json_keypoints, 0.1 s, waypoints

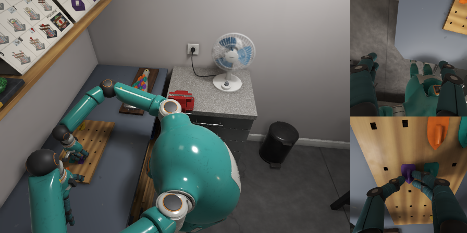R 550 -136 41, -1 -11 -99, 99 -16 1, 14, tips 0 -16 146, 12 15 147, -12 15 147. L 400 189 282, 0 0 -100, 0 -100 0, 126, tips 0 75 145, 12 -74 147, -12 -74 147. Base. Camera 53 495 1002, 0 -69 -73, -100 2 -2
{"right": {"points": [550.6, -122.9, 160.6, 532.9, -133.2, 41.1, 566.3, -138.6, 41.4], "thumb": [0.0, -16.0, 145.6], "index": [11.5, 14.6, 146.6], "middle": [-11.5, 15.3, 146.7]}, "left": {"points": [399.7, 189.2, 402.5, 399.8, 116.0, 282.5, 399.9, 262.1, 282.4], "thumb": [0.0, 75.1, 145.4], "index": [11.5, -74.0, 146.6], "middle": [-11.5, -74.0, 146.6]}, "base": [0.0, 0.0, 0.000]}

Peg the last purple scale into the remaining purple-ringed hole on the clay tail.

{"right": {"points": [549.9, -122.7, 161.4, 537.0, -134.1, 41.9, 562.7, -138.2, 42.4], "thumb": [0.0, -11.5, 145.6], "index": [11.5, 10.1, 146.6], "middle": [-11.5, 10.8, 146.7]}, "left": {"points": [399.6, 188.9, 403.1, 399.6, 115.8, 283.2, 399.6, 261.9, 283.1]}, "base": [0.0, 0.3, 0.000]}
